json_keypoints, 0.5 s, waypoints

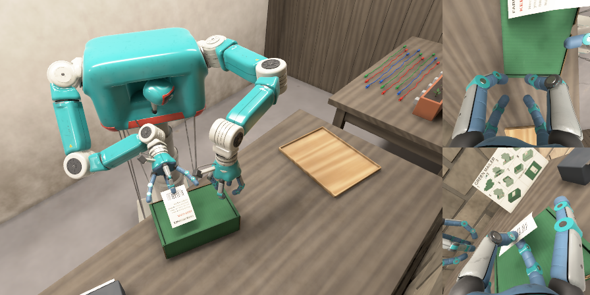R 492 2 957, 93 14 -33, -33 -5 -94, 0, tips 0 -4 122, 77 0 121, 0 3 121, -75 0 122. L 545 156 972, 0 -2 -100, -60 -80 1, 39, tips 0 27 123, 26 0 123, 0 -26 123, -26 0 123. Base. Camera 1105 -14 1676, -71 20 -67, 29 96 -2
{"right": {"points": [379.7, -14.7, 996.5, 495.0, 2.1, 966.1, 488.5, 1.0, 947.2], "thumb": [0.0, -4.4, 121.6], "index": [77.3, 0.0, 121.5], "middle": [0.0, 3.3, 121.4], "ring": [-75.4, 0.0, 121.8]}, "left": {"points": [544.8, 157.6, 1091.9, 527.5, 131.9, 972.2, 563.1, 179.3, 971.6], "thumb": [0.0, 26.6, 122.9], "index": [26.2, 0.0, 122.9], "middle": [0.0, -26.0, 122.9], "ring": [-25.9, 0.0, 122.9]}, "base": [0.0, 0.0, 0.000]}

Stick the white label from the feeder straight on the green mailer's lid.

{"right": {"points": [367.4, 16.0, 1000.0, 481.6, 31.9, 965.3, 474.4, 30.7, 946.7], "thumb": [0.0, 14.1, 107.0], "index": [77.0, 0.0, 121.6], "middle": [0.0, -22.5, 99.7], "ring": [-75.1, 0.0, 121.9]}, "left": {"points": [543.9, 157.3, 1092.2, 527.1, 132.0, 972.5, 562.1, 178.6, 971.9], "thumb": [0.0, 26.1, 123.0], "index": [26.5, 0.0, 123.0], "middle": [0.0, -26.3, 123.0], "ring": [-26.3, 0.0, 123.0]}, "base": [-0.2, 0.0, 0.000]}
